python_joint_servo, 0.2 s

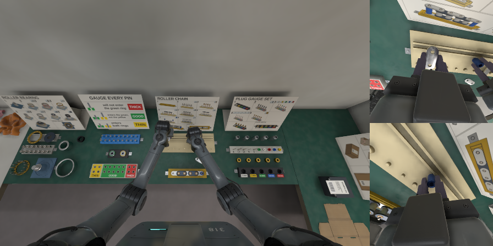R joints 7 -7 -25 68 13 -77 -47, 427 -53 40, 0 0 -100, 87 -50 0, 21. L joints 6 -3 -18 79 13 -85 3, 450 121 85, 0 0 -100, -4 -100 0, 28. Torso joints 643. Base. Head 0 69. Camera 216 0 950, 36 0 -93, 0 -100 0
right.servo_j([0.130, -0.123, -0.436, 1.184, 0.235, -1.347, -0.829])
right.gripper.move(0.021)
left.servo_j([0.110, -0.057, -0.313, 1.372, 0.230, -1.488, 0.052])
left.gripper.move(0.028)
torso.move(0.643)
base.move(0.000, 0.000, 0.000)
head.move(0.000, 1.198)

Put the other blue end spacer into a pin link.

right.servo_j([0.107, -0.106, -0.473, 1.261, 0.246, -1.398, -0.827])
right.gripper.move(0.014)
left.servo_j([0.077, -0.041, -0.306, 1.414, 0.189, -1.496, 0.002])
left.gripper.move(0.000)
